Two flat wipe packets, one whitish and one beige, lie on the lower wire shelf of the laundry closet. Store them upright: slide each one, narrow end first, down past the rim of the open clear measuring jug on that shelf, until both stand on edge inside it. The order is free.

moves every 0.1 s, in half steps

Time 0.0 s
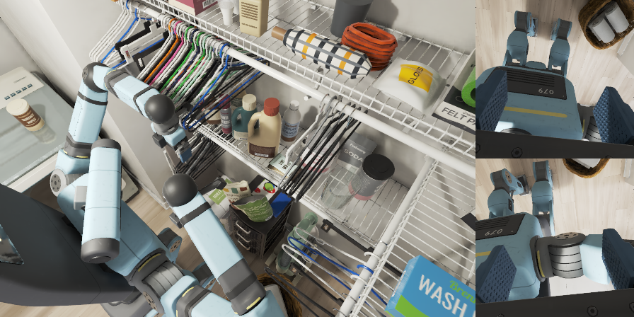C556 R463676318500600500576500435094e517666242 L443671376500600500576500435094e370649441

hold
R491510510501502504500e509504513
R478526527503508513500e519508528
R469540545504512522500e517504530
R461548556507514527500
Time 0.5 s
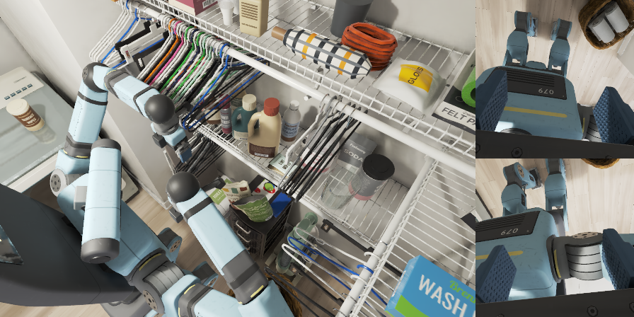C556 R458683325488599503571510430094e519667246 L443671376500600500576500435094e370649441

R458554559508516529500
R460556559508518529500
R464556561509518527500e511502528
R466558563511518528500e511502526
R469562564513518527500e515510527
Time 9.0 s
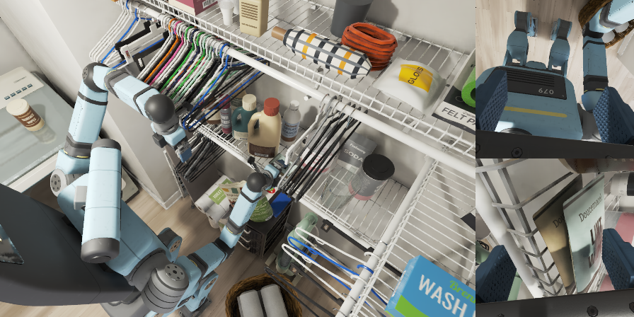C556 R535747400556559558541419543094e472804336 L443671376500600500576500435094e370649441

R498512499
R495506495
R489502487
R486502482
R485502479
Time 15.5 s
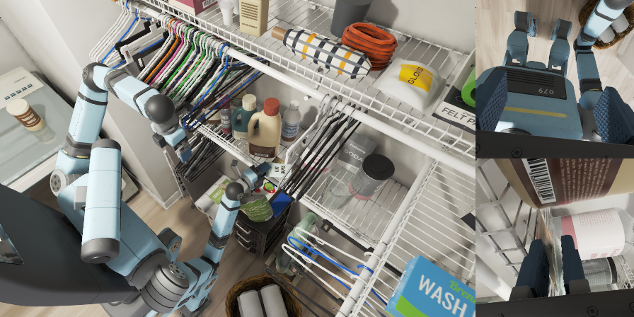C556 R523740404576500565500400500017e454817320 L443671376500600500576500435094e370649441

R507482477507500506500
R511464453513500514500
R517448434517500519500
R519442424521498522500
R520440421523498523500e520482531
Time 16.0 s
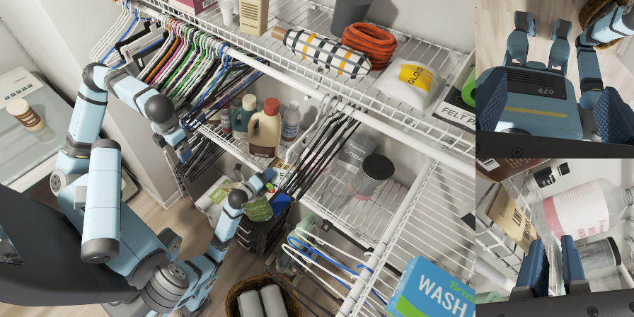C556 R526728388575503566516402485017e458816322 L443671376500600500576500435094e370649441

R520442421525500524500
R520442422524500525500
R520444422524500525500
R519448424526500526500
R518450428526500526500e535456553
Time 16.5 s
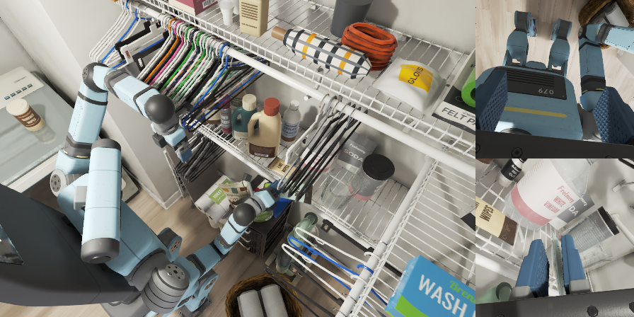C556 R532713366574505567539416463017e467807334 L443671376500600500576500435094e370649441

R519452433526500524500e536450556
R518454436526500524500e540448551
R517456438526500524500e541444547
R517458440527500522500e539442544
R518462445529500523500
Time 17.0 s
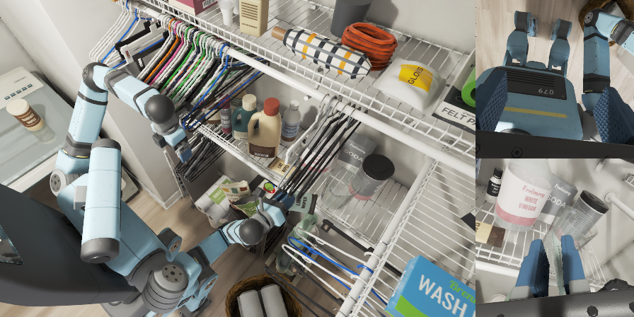C556 R536701349572504569556439444017e477792348 L443671376500600500576500435094e370649441

R517462449529500521500
R517464453529500521500
R517466455529500521500
R518466457529498521500
R520466460530498519500e529434531
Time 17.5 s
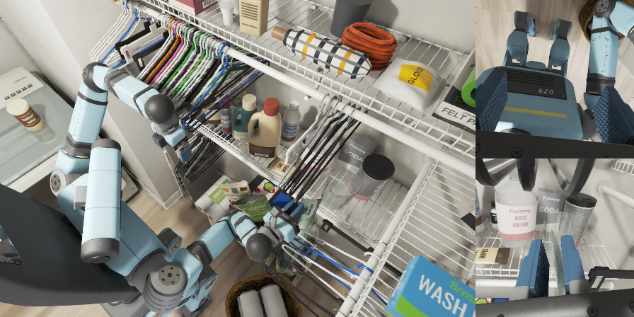C556 R541691336571498571567470432017e487776357 L443671376500600500576500435094e370649441

R523468463530500519500e523434529
R524468467529500521500
R528468473529498521500
R533470478529496521500
R541468487529494521500
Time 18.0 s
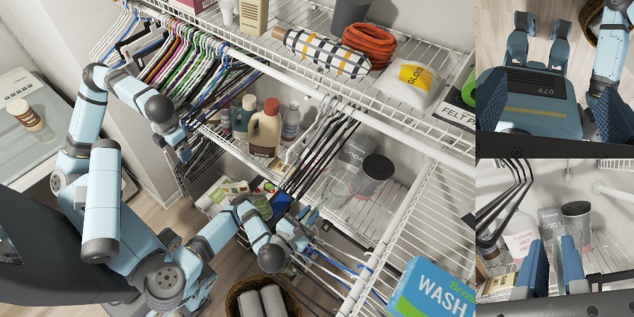C556 R549683329570492571572503430017e494758363 L443671376500600500576500435094e370649441

R552468498527494522500
R565470518521490522500e513440512
R576474534515486521500e511444511
R568482540508488517500
R550490537501490513500
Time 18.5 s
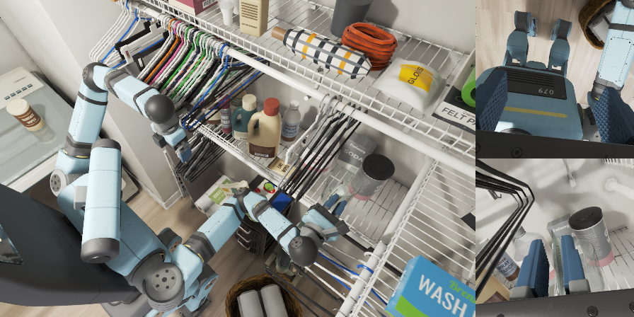C556 R567676335563494577575527440017e498744366 L443671376500600500576500435094e370649441

R527496522
hold
R498500499500500500500
hold
R503500503
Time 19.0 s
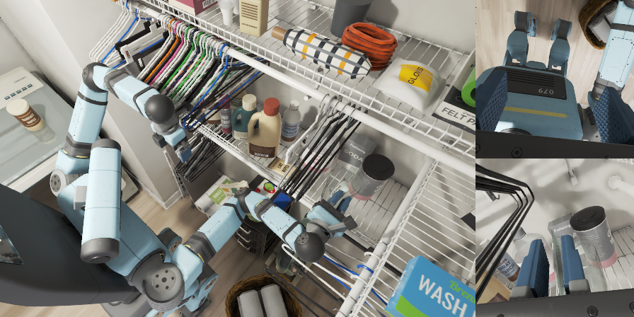C556 R569676337562495578576528441017e499743365 L443671376500600500576500435094e370649441

R518500518496496501500
R532500534491494504500
R543504545486492506500e515490490
R550512551481490507500e518494486
R549524555476490510500e519500485
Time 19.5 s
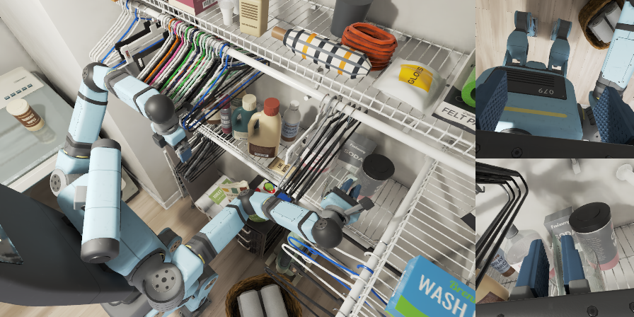C556 R580678348556509582579525444017e502742363 L443671376500600500576500435094e370649441

R543534556472490511500e517506484
R535544553470492512500e515514483
R525550551468496512500e508520488
R516556546466498511500
R512558539464498509500
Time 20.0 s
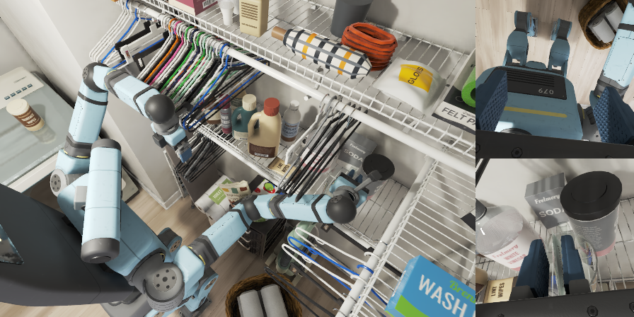C556 R587691362549540577580516441017e505746359 L443671376500600500576500435094e370649441

R512560530463498504500
R515558521465500500500
R515556513471500500500
R512552510477500502500
R507550506485500502500
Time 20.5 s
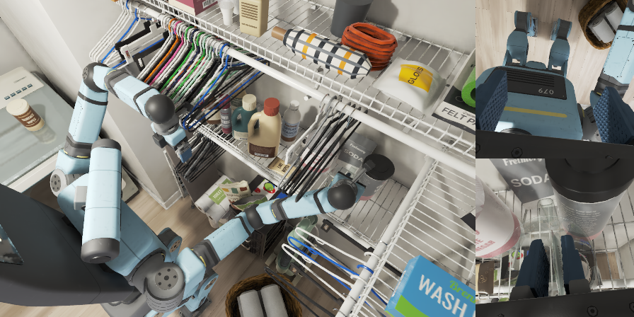C556 R591706367548561563580500439017e507755353 L443671376500600500576500435094e370649441

R505548505491500504500
R503534503495500505500
R502520501
Re495500505
hold
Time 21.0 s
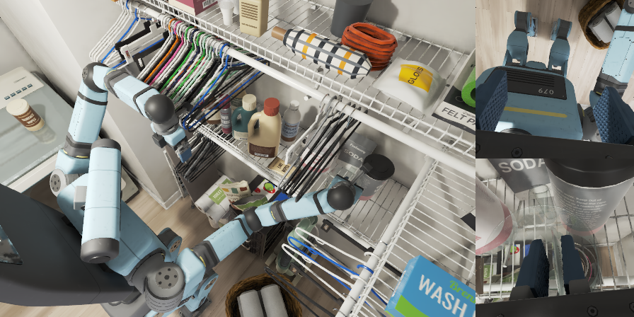C556 R591713368547564561580500440017e506759352 L442671376500600500576500435094e370649441

hold
hold
R502502501500500500510
R500502500500500500508
hold
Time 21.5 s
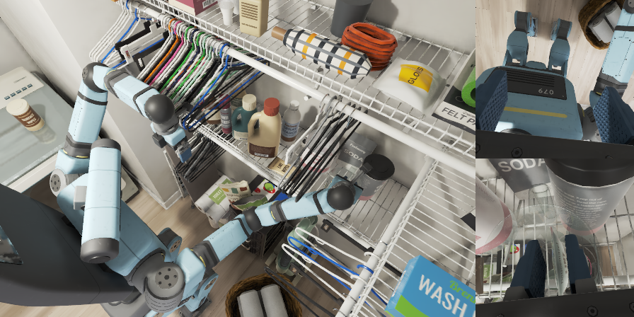C556 R591713367546564561580500439025e506759352 L443671376500600500576500435094e370649441

R502502501
R500496500
R497480497
R494458490
R497440481505498491500
